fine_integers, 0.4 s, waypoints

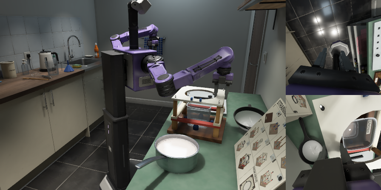R 260 -572 203, 0 0 -100, -58 81 0, 40. L 411 344 302, 0 1 -100, 24 -97 -1, 42. Base. Camera -607 -1293 578, 46 83 -32, 87 -49 -2
26029,-57228,20277,9639,-29882,-32,4021,41113,34437,30200,-31134,-3735,2,4204,0,0,0

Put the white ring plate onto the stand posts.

26026,-57099,20148,9634,-29907,-32,5619,41119,34506,30169,-31138,-3736,7,4204,2,0,1
